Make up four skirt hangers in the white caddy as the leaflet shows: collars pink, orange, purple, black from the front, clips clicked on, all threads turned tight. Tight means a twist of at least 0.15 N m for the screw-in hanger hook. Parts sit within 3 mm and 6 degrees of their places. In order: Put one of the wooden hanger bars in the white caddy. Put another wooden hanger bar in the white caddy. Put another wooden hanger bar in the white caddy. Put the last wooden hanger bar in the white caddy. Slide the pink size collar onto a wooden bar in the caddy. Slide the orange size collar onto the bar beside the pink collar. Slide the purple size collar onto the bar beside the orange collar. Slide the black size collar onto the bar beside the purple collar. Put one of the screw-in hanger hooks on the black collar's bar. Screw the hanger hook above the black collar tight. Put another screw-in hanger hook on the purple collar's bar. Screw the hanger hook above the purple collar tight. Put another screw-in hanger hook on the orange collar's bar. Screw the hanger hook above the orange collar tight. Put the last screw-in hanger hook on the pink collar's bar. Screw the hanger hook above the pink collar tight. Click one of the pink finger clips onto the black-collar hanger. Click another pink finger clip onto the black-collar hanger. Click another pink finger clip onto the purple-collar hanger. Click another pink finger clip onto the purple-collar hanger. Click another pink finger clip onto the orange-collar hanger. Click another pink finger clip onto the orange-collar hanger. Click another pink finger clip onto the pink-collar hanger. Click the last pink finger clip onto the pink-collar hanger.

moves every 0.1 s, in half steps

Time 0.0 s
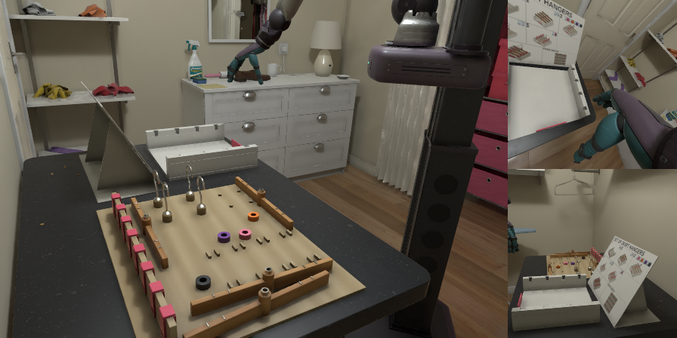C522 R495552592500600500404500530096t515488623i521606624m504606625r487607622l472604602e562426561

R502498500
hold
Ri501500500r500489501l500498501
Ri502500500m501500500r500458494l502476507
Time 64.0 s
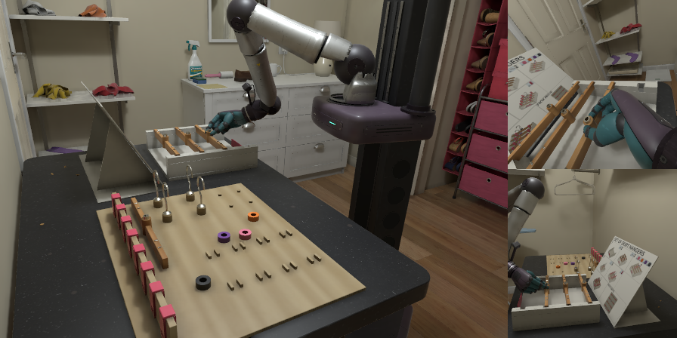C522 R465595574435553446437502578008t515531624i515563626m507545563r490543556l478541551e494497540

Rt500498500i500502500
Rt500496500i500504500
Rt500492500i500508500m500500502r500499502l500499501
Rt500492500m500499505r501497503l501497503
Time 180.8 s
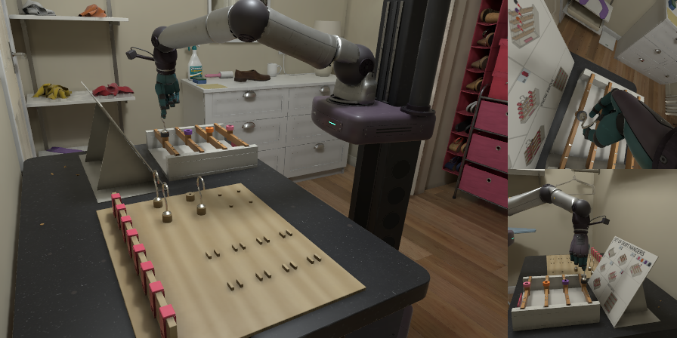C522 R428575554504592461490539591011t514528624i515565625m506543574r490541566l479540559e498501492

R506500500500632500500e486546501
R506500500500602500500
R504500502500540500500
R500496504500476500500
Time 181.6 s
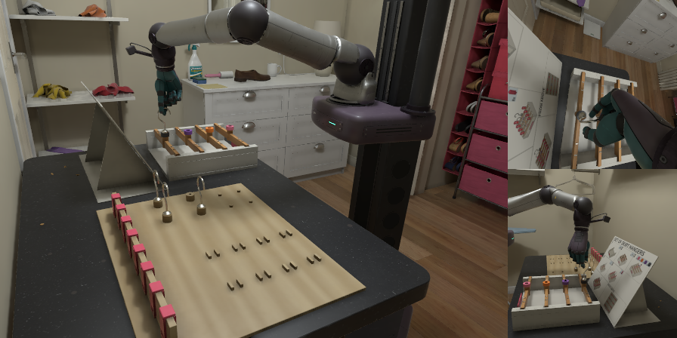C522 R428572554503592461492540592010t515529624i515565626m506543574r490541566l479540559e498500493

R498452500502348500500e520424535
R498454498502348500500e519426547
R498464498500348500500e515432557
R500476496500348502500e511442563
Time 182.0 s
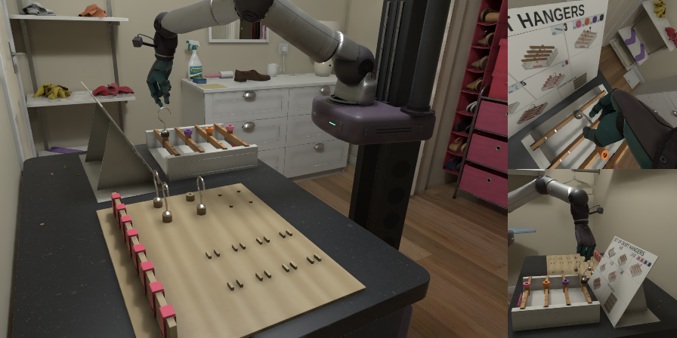C522 R428564554533592478425540552010t515529624i515565626m506543574r490541566l479540559e502488500

R500486496500348502500e506456568
R502492494500346502500e502468568
R502496496500346502500e498482566
R504500496500346500500
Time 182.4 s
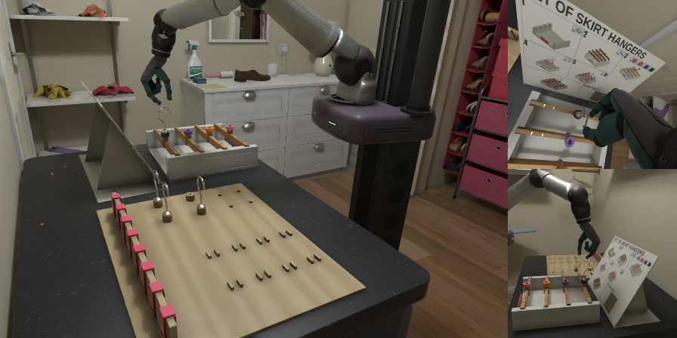C522 R429563555538592511412540474010t515529624i515565626m506543574r490541566l479540559e502481511

R506512498500348500500
R506526498498352500500e485516549
R506546498498370500500e478528537
R504558500498398500500e477534525
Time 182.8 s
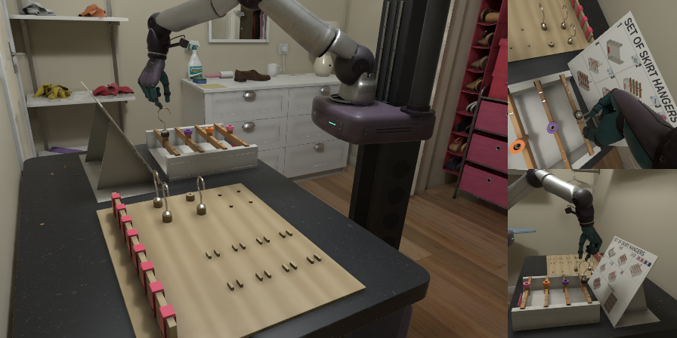C522 R428566555516592536462539416010t515529624i515564625m506543574r490541566l479540559e500483519

R504558502500460500500e483528511
R504558508500526500500i499508502e488522497
R498530504500586500500i500502500e497508480
R498510502500624500500e504500466
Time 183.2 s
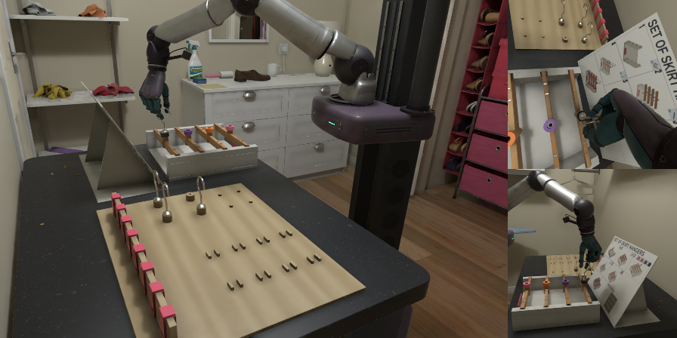C522 R428575555516592536463539416010t515529624i515565625m506543574r490541566l479540559e498486520

R498500502500644500500e506500454
R498498504500650502500
R498498506500652502500i499500500
R500498506500652502500e504518432
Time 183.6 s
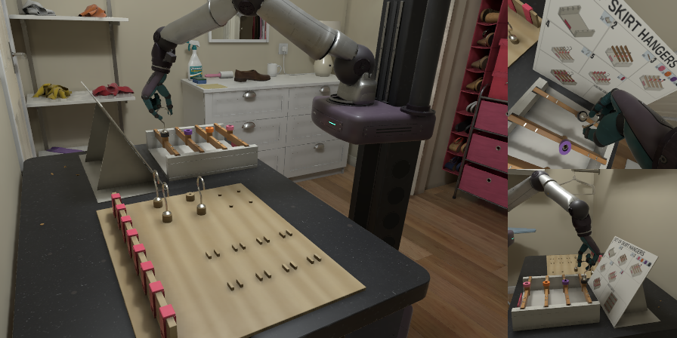C522 R429575555538592512413539472010t515529624i516565625m506543574r490541566l479540559e499486512

R502498506500652500500
R502498506502652500500
R502498506502652500500i499501500e496552430
R504498506502654500500
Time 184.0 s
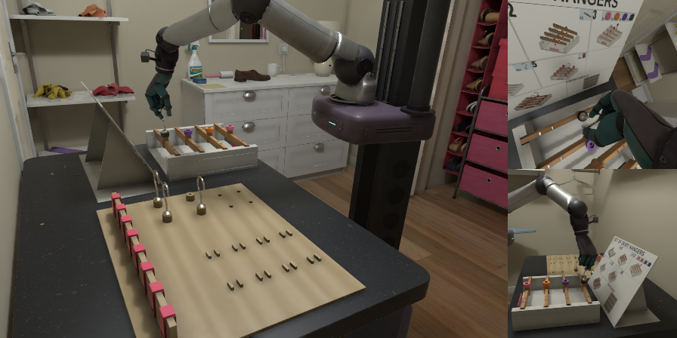C522 R429575554533592478423540550010t515529625i515564625m506543574r490541566l479540559e499491500

R504498504502654502500e491566446
R506498504500654500500
R506500504500652500500e489564475
R506500502500648500500i499501501
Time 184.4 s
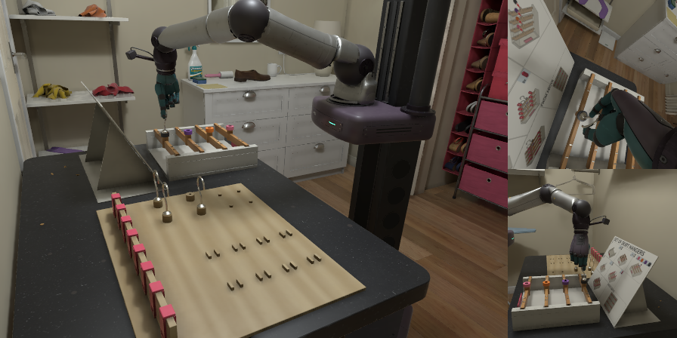C522 R428575554504592461490539591010t515529625i515565625m506543574r490541566l479540559e498501492

R506500502500632500500
R506500500500604500500e486532509
R504500502500540498500
R500498502500474498500
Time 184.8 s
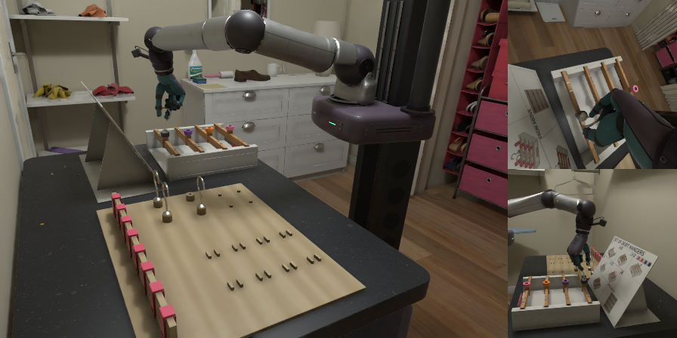C522 R428575554480592467546539580011t515529625i515565626m506543574r490541566l479540559e496507492

R498486502500414500500i500501499e508474498
R498470502500376500500i500500499e516450499
R498458500500356500500e518436507
R498454500500350500500e519426521
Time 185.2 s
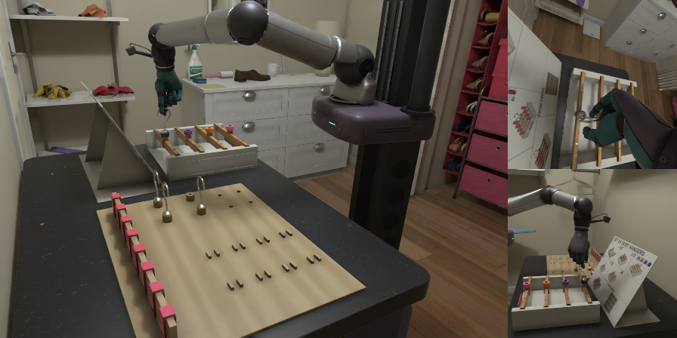C522 R428572554503592461493539592010t515529624i515565625m506543574r490541566l479540559e498500492

R498454500500348500500e518424535
R498454498500348502500e519424547
R498464496500348502500e517432555
R500474496500348502500e511444563
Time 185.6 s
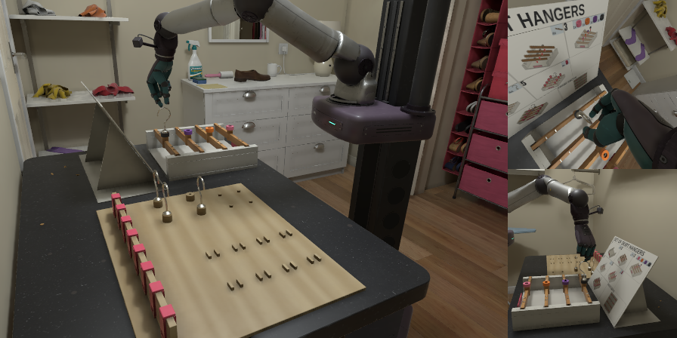C522 R428565554532592477425540552010t515529624i515565625m506543574r490541566l479540559e501488499

R500486496502348502500e506456568
R500492496500346502500e502470568
R502496496500346502500e498480566
R504500496500346500500
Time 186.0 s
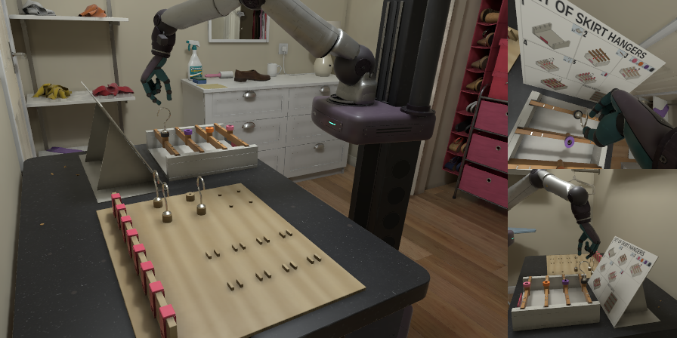C522 R428563555538592511412539474010t515529624i515565625m506543574r490541566l479540559e502482511

R506512496500348500500
R506526498500352500500e483516549
R506546500498370500500e480528537
R506556500498394500500e477534525
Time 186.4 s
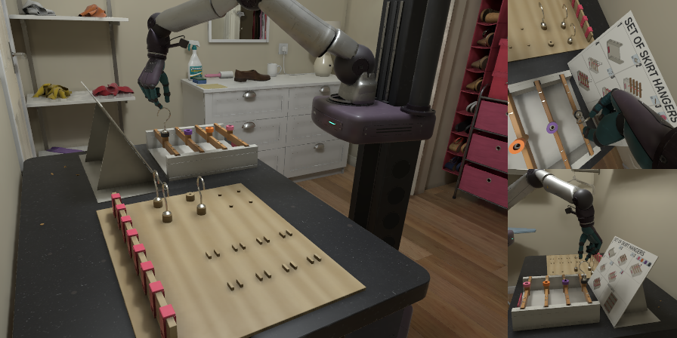C522 R428567555516592536462540416009t515529624i515563625m506543574r490541566l479540559e500483519

R506546502498432500500
hold
hold
hold
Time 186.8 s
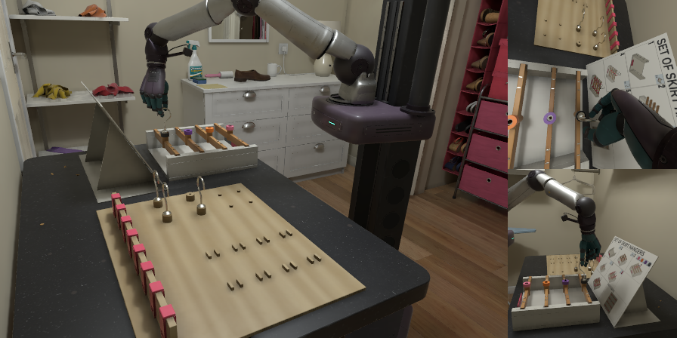C522 R428573555505592539488539409010t515529624i515565625m506543574r490541566l479540559e498486521

hold
R502498500
hold
hold
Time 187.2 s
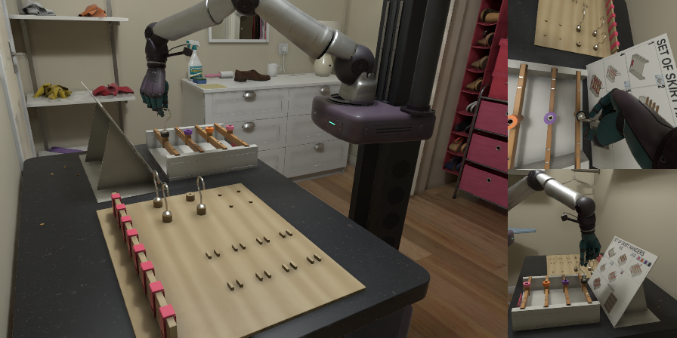C522 R428573555505592539488539409010t515529624i515565625m506543574r490541566l479540559e498486521

R500506500500518500500
R500518500500546500500
R498520502500582500500
R498514502500616500500e502502468
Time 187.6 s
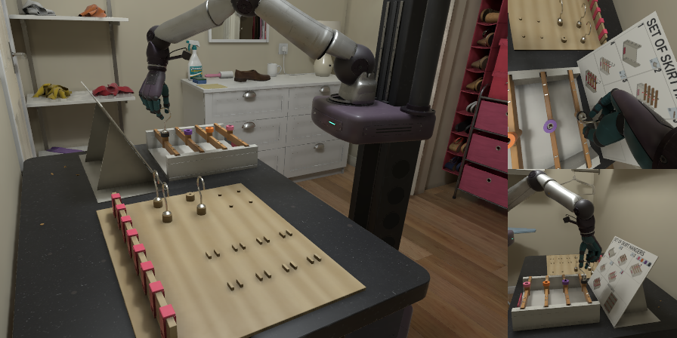C522 R428575555517592536462539416010t515529624i515565625m506543574r490541566l479540559e498486520

R498504502500638500500e506500454
R498500502502648502500
R500498504502650502500
R500498506500652502500e506514434
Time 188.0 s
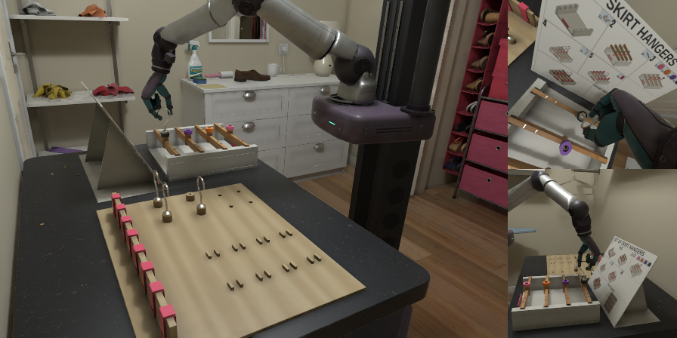C522 R429576555538592511412540474010t515529624i515565625m506543574r490541566l479540559e499486512

R502498506500652502500
R502498506500652500500
R502498506500652500500e496550430
R504498506500652500500
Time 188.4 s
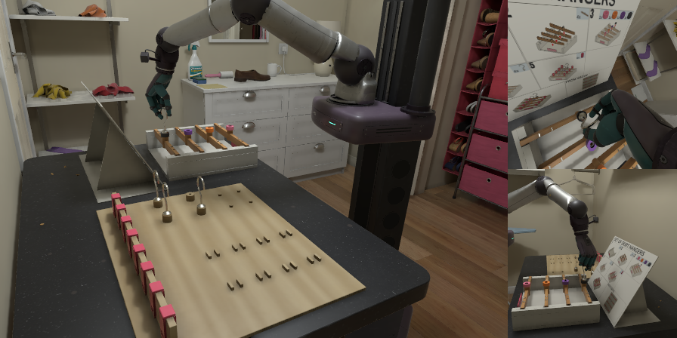C522 R429576554533592477424540552010t515529624i515565625m506543574r490541566l479540559e499491501

R504500504502652500500
R506498504502652500500e492566454
R506498504502654500500
R506498502500654500500i500500501
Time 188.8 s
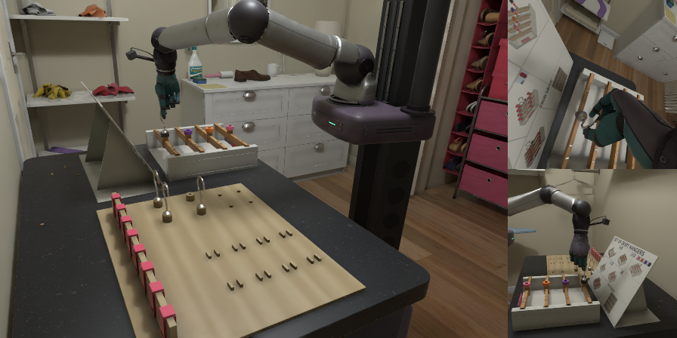C522 R428576554503592461492539592010t515529624i515565625m506543574r490541566l479540559e498501492

R506500502500640500500e486552497
R506500500500618500500
R504500502500566500500i500499500
R502498502500502500500i500499499
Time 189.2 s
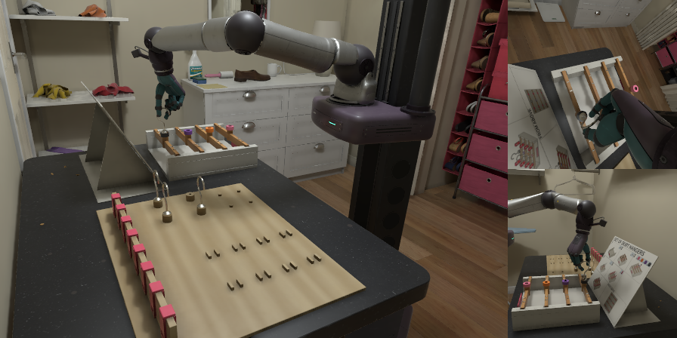C522 R428576554480592467545539580011t515529625i515565626m506543574r490541566l479540559e496508492

R500490504500436498500
R498476502502388498500e514460495
R496462500506362500500e522446493
R498454498514352501500e530432490
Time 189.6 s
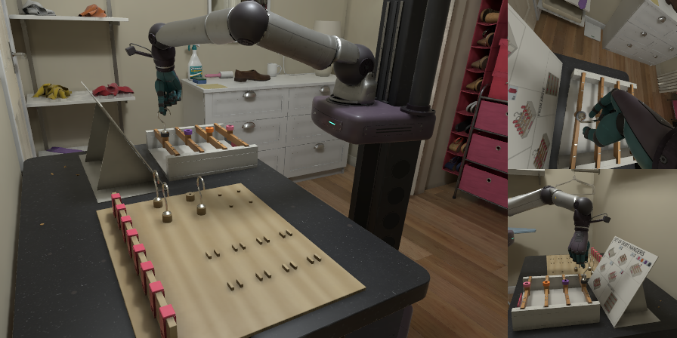C522 R428572554504593463490537592010t515529625i515564625m506543574r490541566l479540559e498502492

R498452498518350507500e536420496
R498452496519352511500e541408510
R500460498517356515500e544386544
R502468498513358517500e544380578
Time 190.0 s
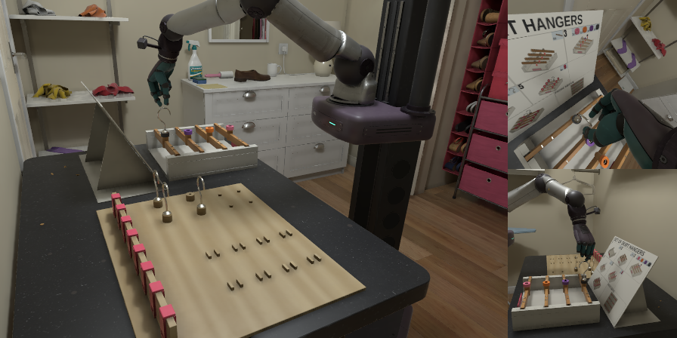C522 R428565554522596484421527555010t515529625i515564625m506543574r490541566l479540559e505487493

R504478498509360518500e538390602
R502488498505364520500e526418615
R502492498501364520500e514446619
R502494498497360522500e501476624
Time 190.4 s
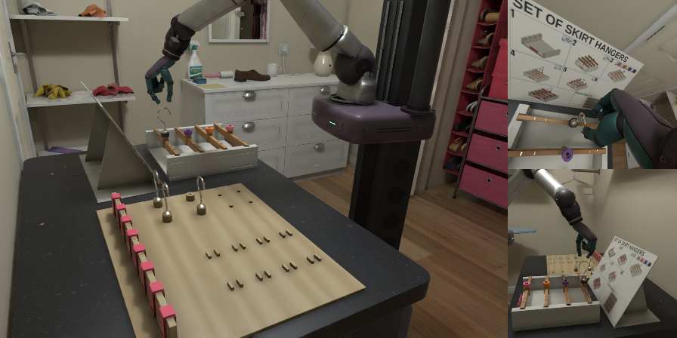C522 R428563554517599503403517481010t515529625i515564625m506543574r490541566l479540559e510471511

R502496498493354520500
R504510500491350515500
R504526500490352509500e445572601
R506546502492368502500e438592577
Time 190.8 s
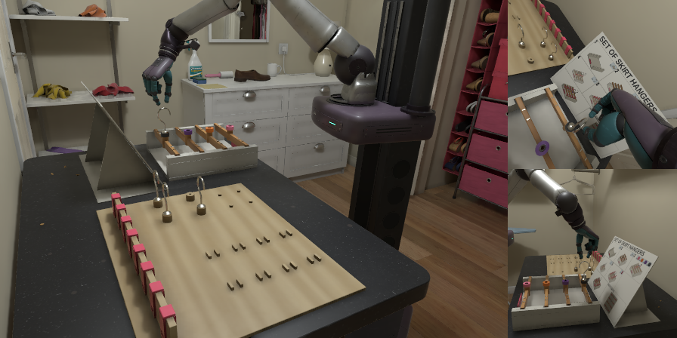C522 R427565554503600508450509414010t515529625i515564625m506543574r490541566l479540559e505475530

R506558502494392500500
R506546502498432498500
R506526502498466500500
hold
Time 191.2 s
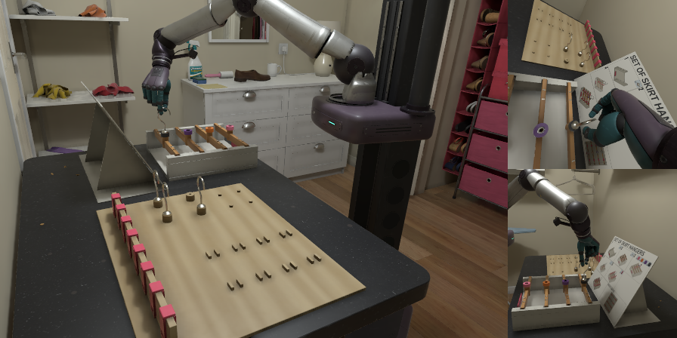C522 R428572555500600507487507401010t515529625i515564625m506543574r490541566l479540559e498487537

hold
hold
hold
R502510500500526498500
R500520500500556500500
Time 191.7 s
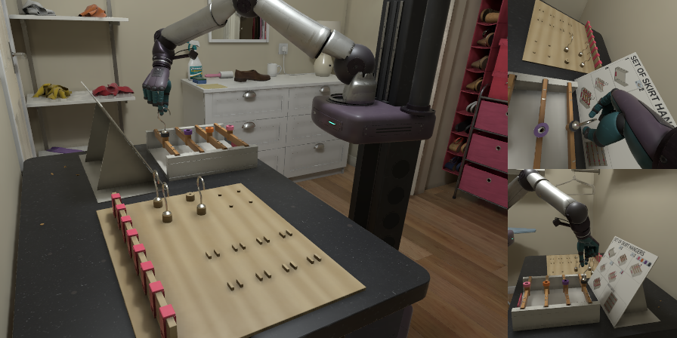C522 R428573555501600507485507401010t515529625i515564625m506543574r490541566l479540559e498487537

R500518500500592500500
R500508500500616500500e535438444
R502500500500632500500e540436428
R502500502502638500500
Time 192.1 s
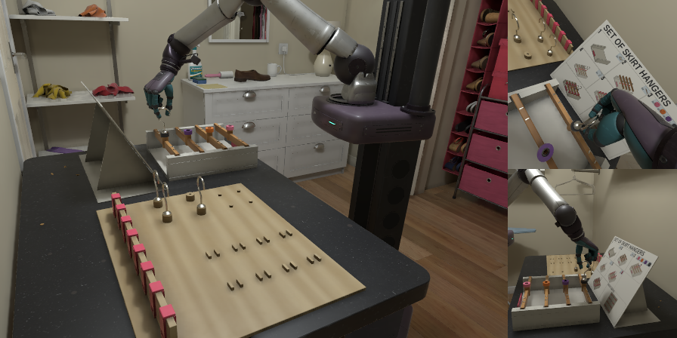C522 R428575555505600505432507427010t515529624i515564625m506543574r490541566l479540559e503478530

R504498502502640500500
R504498504502638502500i499501500e528474392
R504498504502622502500
R502496504502600502500
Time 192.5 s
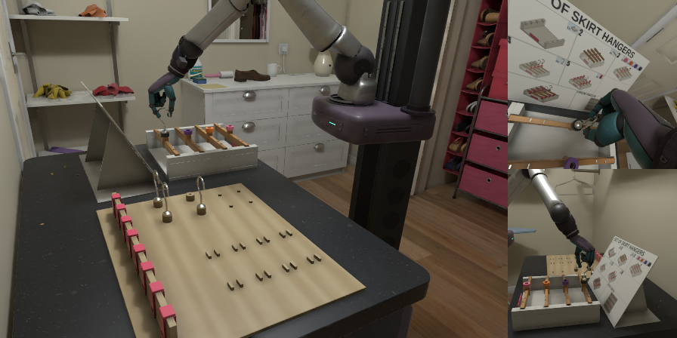C522 R428575555508600500400508497010t514529624i515564625m506543574r490541566l479540559e509472514

R500496504502572502500
R500496502502552502500i500502501
R500498502502542502500
R502498502502544500500t504501500
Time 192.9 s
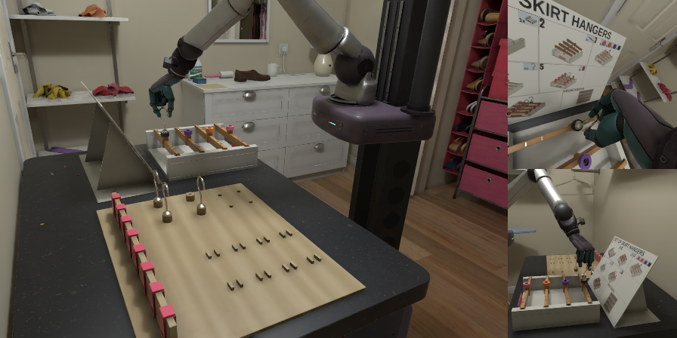C522 R428575555506600497406507533010t512528624i516564626m506543574r490541566l479540559e509475502

R502500504500548500500i498502500e492554422
R502500502500550500500t505501500
R502500504500550500500t506501500
R502498502502548500500i498503500
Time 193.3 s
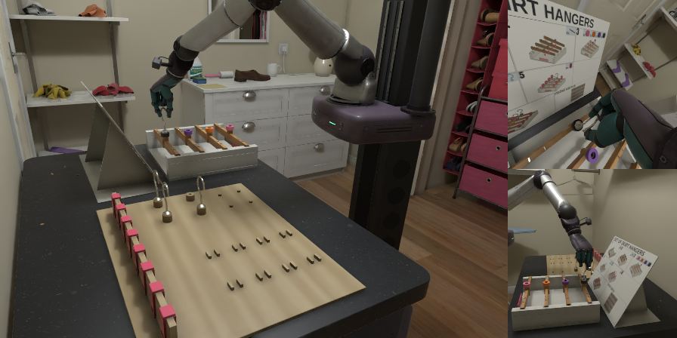C522 R428575555505600496419507558011t512528624i516564625m506543574r490541566l479540559e508484490

R502498504502544500500t507502500
R502498502500536500500t508502499
R502498504500524500500t509503499
Rt510503500
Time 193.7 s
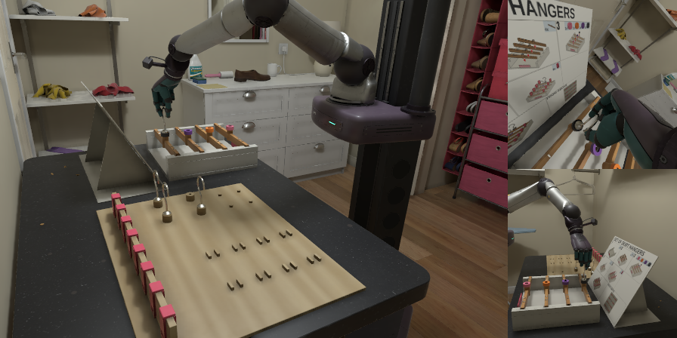C522 R428575555504600495432507573011t511528624i516564625m506543574r490541566l479540559e508492482

Rt511503500i497503500
Rt512503500
hold
Rt513503500
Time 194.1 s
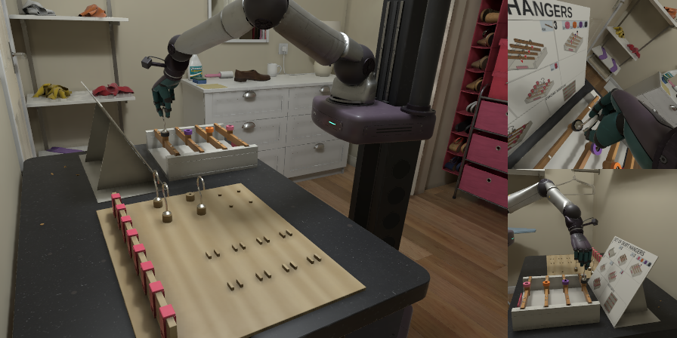C522 R428575555504600495433507574011t512528624i515564625m506543574r490541566l479540559e508492482

hold
R502500502500492500500t514501500i497506501
R502500502500470498500
R502502504500444498500i496506501
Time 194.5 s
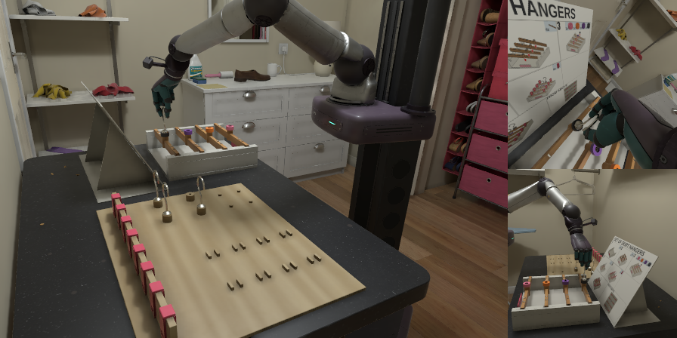C522 R428575555505600495429507570011t515528624i515565625m506543574r490541566l479540559e508490484

R502500502500420498500t512500500e513388629
R500494502500404500500i496507501
R500480498500396502500t504498500i497505500e523406661
R498464496500400504500t498498500i499500499
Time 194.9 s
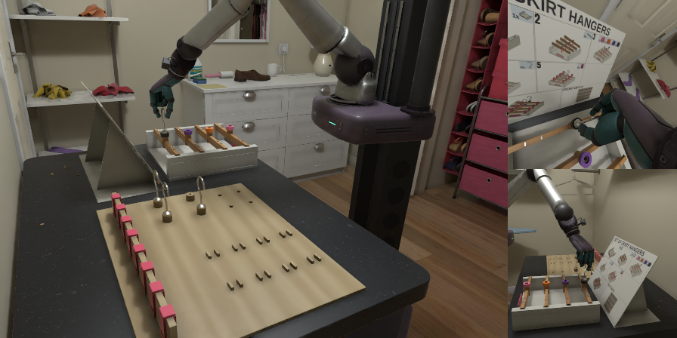C522 R428575555508600498404508527014t526528624i514571627m506543574r490541566l479540559e510472508

R498452496500410504500t491498500i500497499
R500446496500430502500t491499500i501496499
R502442496498456500500t493500500
R505446484498480500500
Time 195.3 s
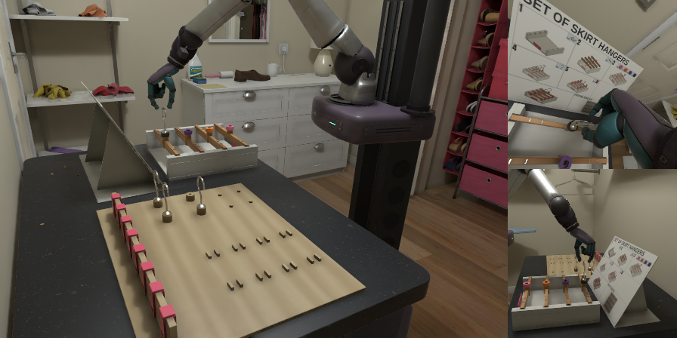C522 R428567555507600502402507483013t517527624i515567625m506543574r490541566l479540559e513466521

R508456458498492500500
R512474421500494502500t499500500
R516494387500492502500e531478450
R521512365498488502500e531482446
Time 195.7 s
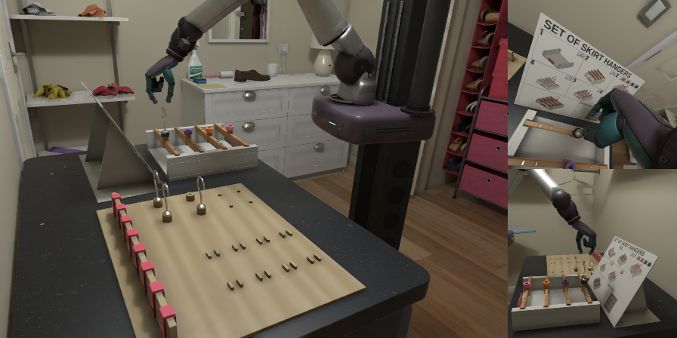C522 R429562544506600502403506478013t515527624i515567625m506543574r490541566l479540559e518462516

R522526355498486504500
R524534352498484504500
R524538352498482504500
R524540352498482504500
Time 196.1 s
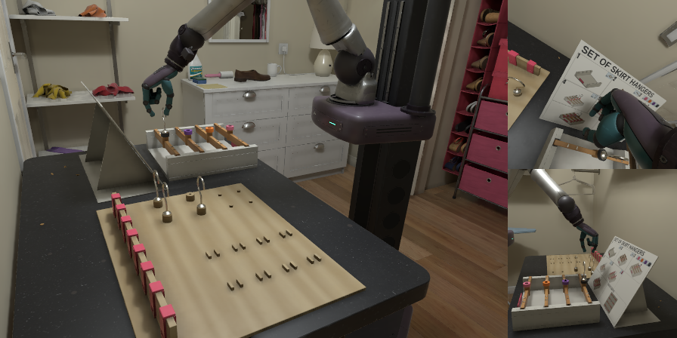C522 R433567519504600501405504469013t515527624i515567625m506543574r490541566l479540559e522460509

R522542353498480504500e504506462
R522544353498482504500
R522546355498482504500
R523546361498484504500
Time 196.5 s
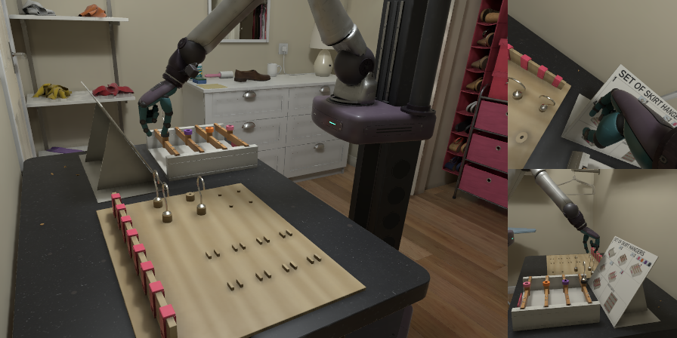C522 R436574494502600501409502459013t515527624i515567625m506543574r490541566l479540559e523461503

R521542373498488504500
R518540391498490502500
R514536421e486524471
R509532449e487522481
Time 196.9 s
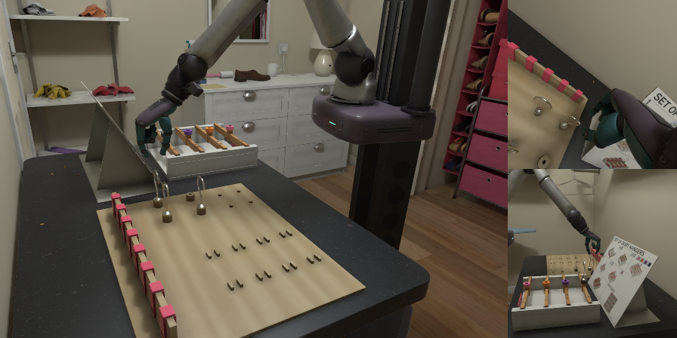C522 R439582475500600501412500453013t515527624i515567625m506543574r490541566l479540559e521465498

R505518476
hold
R500500500
hold
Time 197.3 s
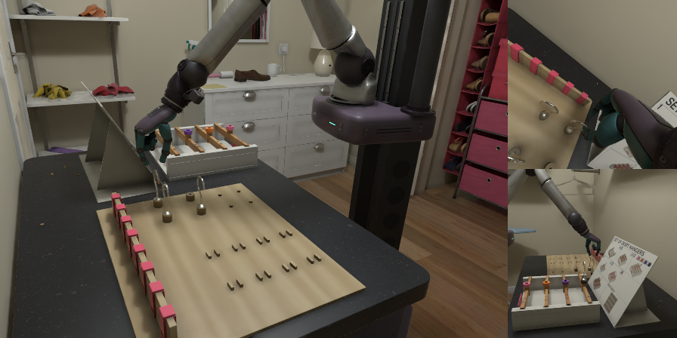C522 R440584471500600500412500453013t515527624i515567625m506543574r490541566l479540559e520466497

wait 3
R502498504
R500500506
hold
hold
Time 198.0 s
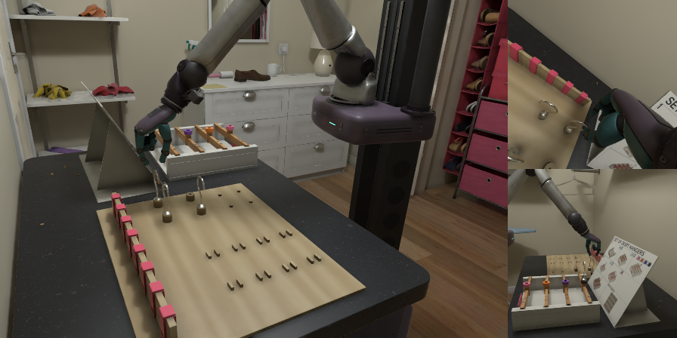C522 R440585472500600500412500453013t515527624i515567625m506543574r490541566l479540559e520466497

R502498502
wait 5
R504514502
R504528500
R506538502
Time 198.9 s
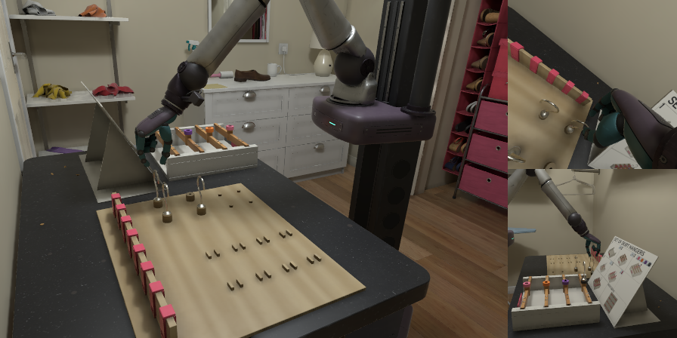C522 R440586471500600500412500453013t515527624i515567625m506543574r490541566l479540559e518467498

R502536502
R502524502
R502512502
hold
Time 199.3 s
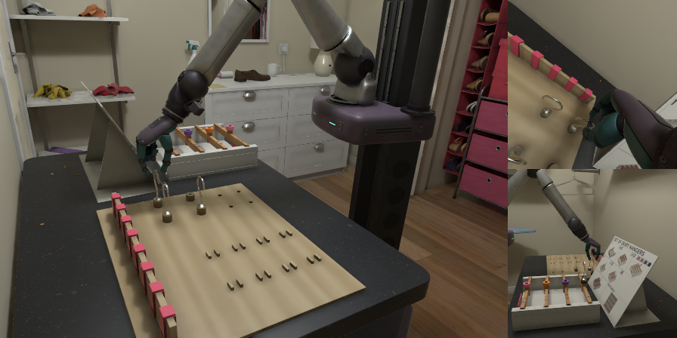C522 R440591471500600500412500453013t515527624i515567625m506543574r490541566l479540559e514469502

hold
hold
hold
Rt500504500i500496500
hold
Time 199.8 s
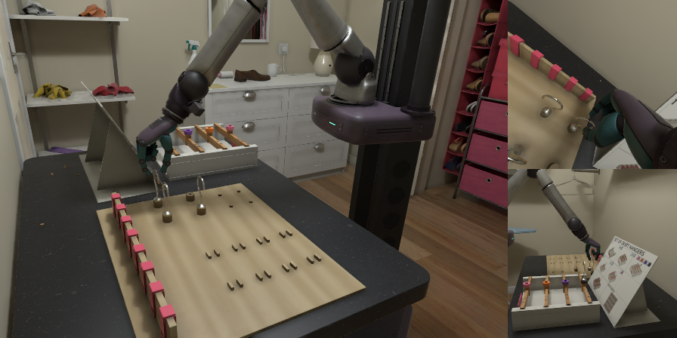C522 R440591471500600500412500453011t515529624i515565625m506543574r490541566l479540559e514469502

Rt500504500i500496500
Rt500504500i500495500
Rt500504500
Rt500504500i501495500
